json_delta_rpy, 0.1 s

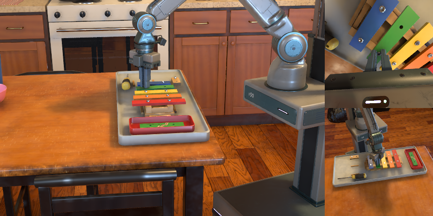R 601 -124 80, 1 0 -100, -42 91 0, 10. Camera 1244 1420 630, -39 -85 -36, -91 42 -1

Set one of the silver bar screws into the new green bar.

{"arm": {"position": {"x": 0.1, "y": 0.0, "z": 0.0}, "rotation": {"roll": 0.3, "pitch": 0.3, "yaw": -13.0}, "grip": 0.00}}
